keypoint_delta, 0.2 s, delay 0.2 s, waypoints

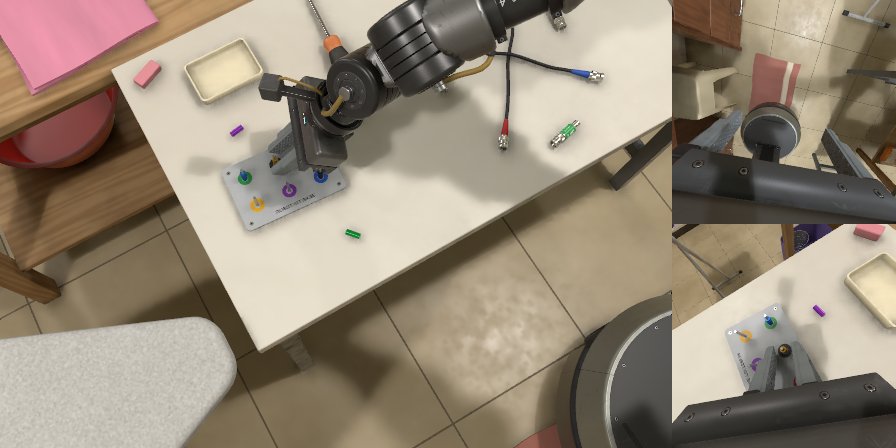R -97 823 360, -57 82 -10, -16 0 99, 22. L 300 724 -232, 0 100 0, -49 0 87, 110. Camera 1671, -2 95 30, 100 2 0

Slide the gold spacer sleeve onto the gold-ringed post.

R500497500497501522504501479 L500500500
